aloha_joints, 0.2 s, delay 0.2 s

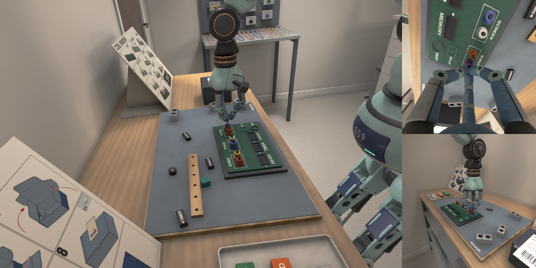R joints 6 28 104 1 41 2, 476 -52 75, 0 0 -100, 99 -16 0, 1, tips 0 -9 146, 7 4 146, -7 4 146. Torso joints 289. Base. Camera 567 591 417, -1 -85 -52, -99 7 -9
[0.108, 0.484, 1.823, 0.024, 0.711, 0.036, 0.01, 0.000, -0.009, 0.146, 0.007, 0.004, 0.146, -0.007, 0.004, 0.146, 0.289, 0.000, 0.000, 0.000]

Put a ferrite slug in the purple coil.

[0.107, 0.505, 1.824, 0.024, 0.690, 0.037, 0.00, 0.000, -0.003, 0.143, -0.001, -0.001, 0.141, 0.002, -0.001, 0.140, 0.289, 0.000, 0.000, 0.000]
